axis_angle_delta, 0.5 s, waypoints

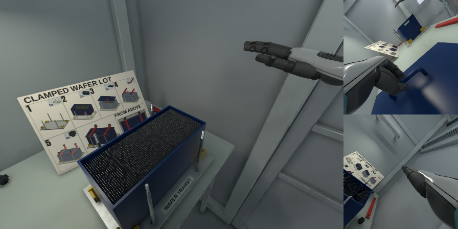R 561 -226 1071, 48 42 -77, 57 51 64, 29, tips 56 104 74, 27 143 97, 5 153 102. L 247 639 767, 23 -22 -95, -71 63 -32, 8, tips 15 -34 124, 21 -57 126, 4 -57 126. Base. Head 0 36. Camera 223 0 1227, 81 0 -59, 0 -100 0

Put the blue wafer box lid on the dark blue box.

right position: 0.0 0.0 0.0; gripper: 3.0; thumb: 0.0 0.0 0.0; index: 0.0 0.0 0.0; middle: 0.0 0.0 0.0
left position: 0.1 0.0 1.7; rotation: -0.47 0.82 0.33 0.8; gripper: 0.0; thumb: 0.1 -1.1 -0.3; index: 0.0 0.8 -0.2; middle: 0.0 0.2 -0.1
base: 0.0 0.0 0.0
